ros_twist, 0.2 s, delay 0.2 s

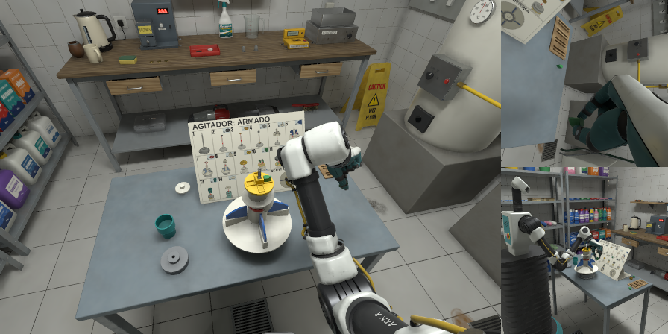R 424 -409 258, -32 -38 -87, 83 -56 -6, 1, tips 15 34 124, 16 56 126, 7 45 63, -10 43 56, -22 42 51. Base. Head -18 42. Camera 93 -32 732, 68 -23 -70, -31 -95 1

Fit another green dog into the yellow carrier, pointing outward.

twist: {linear: {x: 0.002, y: -0.003, z: -0.003}, angular: {x: 0.00, y: 0.00, z: 0.00}}
gripper: {position: 0.001}
thumb: {thumb_x: 0.000, thumb_y: 0.000, thumb_z: 0.000}
index: {index_x: 0.000, index_y: 0.000, index_z: 0.000}
middle: {middle_x: 0.000, middle_y: 0.000, middle_z: 0.000}
ring: {ring_x: 0.000, ring_y: 0.000, ring_z: 0.000}
little: {little_x: 0.000, little_y: 0.000, little_z: 0.000}
cmd_vel: {linear: {x: -0.176, y: 0.124}, angular: {z: 0.30}}
head: {pan: 0.00, tilt: 0.00}
